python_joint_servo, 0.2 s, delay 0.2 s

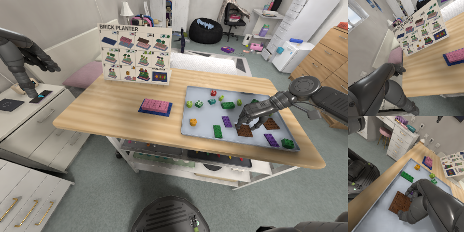R joints 99 89 -93 100 126 -76 -66, 383 -401 29, -10 3 -99, 28 96 0, 30, tips 15 16 124, 15 77 125, 7 44 75, -10 40 66, -21 40 59. L joints 98 50 -43 109 71 -111 46, 497 259 262, 0 0 -100, -100 0 0, 96, tips 15 12 123, 21 -106 124, 4 -106 125, -13 -107 122, -28 -104 102. Torso joints 173. Base. Head -11 40. Camera 164 -18 448, 62 -15 -77, -20 -98 3
right.servo_j([1.736, 1.551, -1.617, 1.748, 2.192, -1.318, -1.154])
right.gripper.move(0.030)
right.move_thumb(0.015, 0.016, 0.124)
right.move_index(0.015, 0.077, 0.125)
right.move_middle(0.007, 0.044, 0.075)
right.move_ring(-0.010, 0.040, 0.066)
right.move_little(-0.021, 0.040, 0.059)
left.servo_j([1.713, 0.875, -0.754, 1.907, 1.242, -1.932, 0.800])
left.gripper.move(0.096)
left.move_thumb(0.015, 0.012, 0.123)
left.move_index(0.021, -0.106, 0.124)
left.move_middle(0.004, -0.106, 0.125)
left.move_ring(-0.013, -0.107, 0.122)
left.move_little(-0.028, -0.104, 0.102)
torso.move(0.173)
base.move(0.000, 0.000, 0.000)
head.move(-0.201, 0.701)

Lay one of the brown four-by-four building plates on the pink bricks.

right.servo_j([1.727, 1.551, -1.622, 1.747, 2.192, -1.307, -1.164])
right.gripper.move(0.025)
right.move_thumb(0.015, 0.021, 0.124)
right.move_index(0.015, 0.072, 0.125)
right.move_ring(-0.010, 0.040, 0.065)
right.move_little(-0.021, 0.040, 0.060)
head.move(-0.198, 0.701)
